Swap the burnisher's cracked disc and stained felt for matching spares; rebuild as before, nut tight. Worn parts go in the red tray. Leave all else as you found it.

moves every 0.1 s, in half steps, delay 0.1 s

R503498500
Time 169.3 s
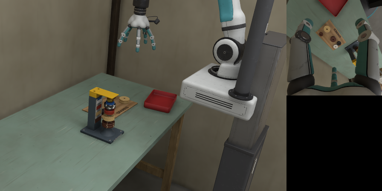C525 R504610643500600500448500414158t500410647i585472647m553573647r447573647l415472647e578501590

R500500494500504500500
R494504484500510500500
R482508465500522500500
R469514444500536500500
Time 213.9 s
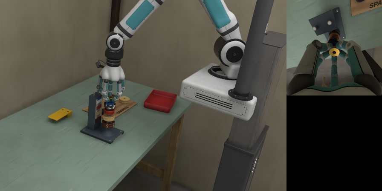C525 R482651569500600500599500484025t500479646i520493646m513517646r488517647l480494646e550513571

R503492500500494500500t500501499i498501499m499498499r501498499l502501499
R503492500501494501500t500499500i501500500m500501500r500501500l499500500
R503492500501502501500
R503494500500542500500t500499500m500500499r500500499l499500500
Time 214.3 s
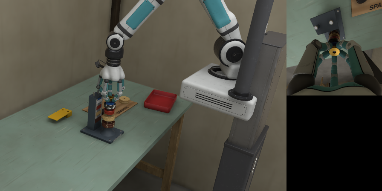C525 R482651569500600500599500487029t500478646i522493647m513518647r487519647l479493646e550512571

R503498500499582499500i500500499m500500499r499500499
R504500502500600500500t500496499i503499499m502502499r497502499l497499499
R504498502500604500500m502503500l497499500
R503498500500604500500t500498500
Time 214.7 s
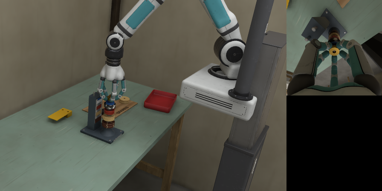C525 R482651569500600500574500433032t500476646i523492646m514519646r486519646l477493646e550512571

R501498501500604500500t500499501r499502501
R503500500500606500500
R503498500500606500500l499499500
R503498500500604500500
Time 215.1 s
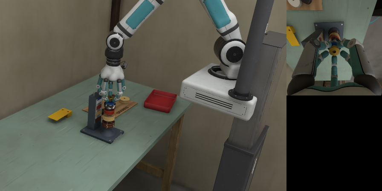C525 R482651569500600500494500400037t500474647i525491646m516521646r484522647l476492646e550512571

R503498500501604501500
R503498500501604501500
R503498500499604501500
R503498503499604501500
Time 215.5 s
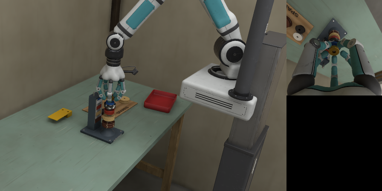C525 R482651569500600500431500427037t500474647i525491646m516521646r484522647l475492646e550512571

R503498503500604500500
R503498500500604500500
R503500500500604500500
R503500500500604500500
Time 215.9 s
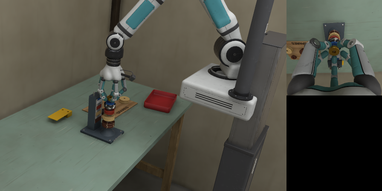C525 R482651569500600500400500498037t500474647i525491646m516521646r484522647l475492646e550512571

R503498500499604501500
R503498500499604501500
R504498502500604500500
R504498502500606500500
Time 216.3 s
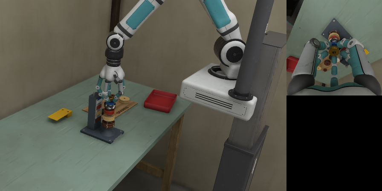C525 R482651569500600500428500570037t500474647i525491646m516521646r484522647l475492646e550512571

R503498500500606500500
R503498500500604500500
R503498500500604500500
R501498501500604503500
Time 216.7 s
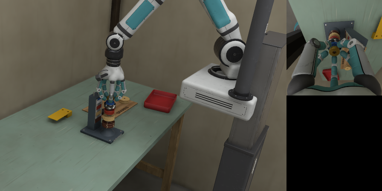C525 R482651569501600500500500600037t500474647i525491646m516521646r484522647l475492646e550513571

R501498501500604503500
R503498500500604500500
R503498500500604500500
R503498500500604500500
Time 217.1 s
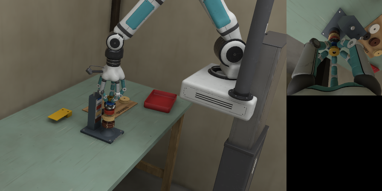C525 R482651569500600500571500570037t500474647i525491646m516521646r484522647l475492646e550512571

R504498502500598500500
R504498502500560500500
R503498500500520500500
hold
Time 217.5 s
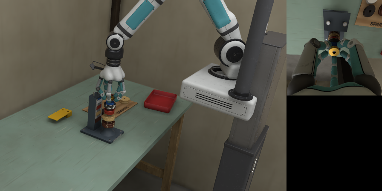C525 R482651569500600500598500522037t500474647i525491646m516521646r484522647l475492646e550513571

hold
R503498500500502500500t500502500i499501500m499499500r501498499l501501500
R503498500500504500500t500505500i496502500m497496500r503495499l504502500
R503498500499506501500t500505500i493503500m495494500r503495500l507503500
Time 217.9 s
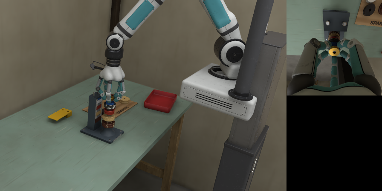C525 R482651569501600500598499520036t500475647i525492646m516521646r485521647l475492646e550513571

R501498501499498501500t500505500i491503500m497496500l504501500
R503498503500458500500t500501500i498500500m499500500r503496500l505501500
R503498500501418501500t500502499i497501499m498497499r502497499l503501499
R503498500501400501500t500507496i492502495m494491495r507492494l509504495
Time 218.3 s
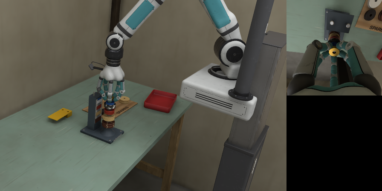C525 R482651569500600500592500539029t500478647i521494647m513519647r486518648l479493647e550513571

R503498500500396500500t500511494i485504491m491486491r511488491l514506491
R503498500500396500500t500512494i483504490m490485490r512486490l516507490
R501496501500396500500r512487491
R501496501500394500500l515506492
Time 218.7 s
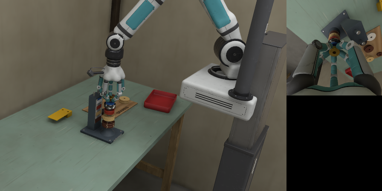C525 R482651569500600500537500593026t500480646i520494646m513517646r487516646l481493646e550512571

R501496501500394500500i484503492r512488491
R501494501500396500500
R501494501500396500500
R501496501500396500500
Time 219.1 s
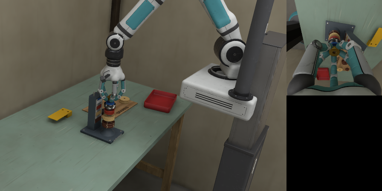C525 R482651569500600500460500592026t500479646i520494646m513517646r487516646l481493646e550513571

R503494500500396500500
R503494500500396500500
R503494500500394500500
R503494500500394500500
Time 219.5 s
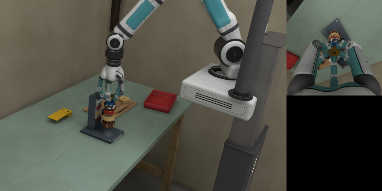C525 R482651569500600500407500536026t500479646i520494646m513517646r487516646l481493646e550512571

R503494500500396500500i483502491r513489491l515507491
R503494500500396500500
R503494500500396500500
R503498500500396500500m488488491l514506492
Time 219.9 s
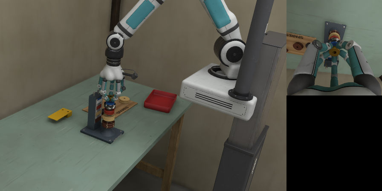C525 R482651569500600500409500458026t500479646i520493646m514516646r488517646l481494646e550512571

R503498500500396500500
R503498500500396500500
R503498500500396500500
R503498500500396500500i483504491r510488491l514505492
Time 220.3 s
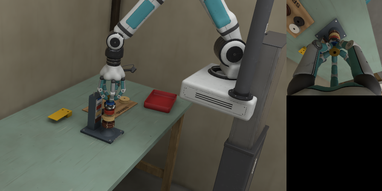C525 R482651569500600500466500406026t500479646i520493646m514516646r488517646l481495646e550512571

R503496500500394500500
R503496500500394500500
R503496500500396500500
R503498500500396500500
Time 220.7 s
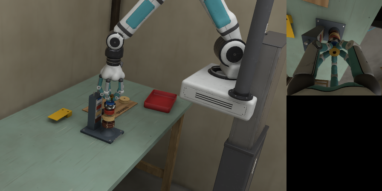C525 R482650569500600500544500410026t500479646i520493646m513517646r488517646l481494646e551512571

R503498500500396500500
R503496500500396500500
R504496502500404500500
R504496502499440501500
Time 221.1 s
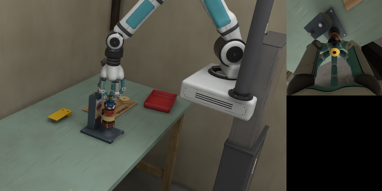C525 R482650569500600500594500467026t500479646i520493646m513517646r488517646l481494646e550512571

R501498501499478501500i483505490m487488491r511488492l514504492
Rt500509496i486504493m488490493r509490494l512504494
R503498500t500507497i488503494m490493495r508492496l510503496
R504494502m490492494r508492495l510503495
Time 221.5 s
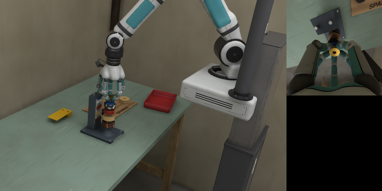C525 R482650569500600500599500485026t500479646i520494646m513517646r487517646l481494646e551512571

R504480502m491491494
R505466503500502500500r509492494l510504494
R514456519500508500500
R525456542500516500500t500508496i487502493r510491493l511504494
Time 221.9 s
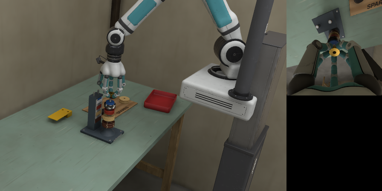C525 R482645569500600500599500483026t500479646i520494646m513518647r487517646l481494646e553510572

R535476563500526500500t500509495i485503492m489489492r511490492l512505493
R544504576500532500500t500511495i483503492m488488492r512489492l514505493
R544532579500530500500i483504491m488487491r512488492l515505492
R541550573501528499500
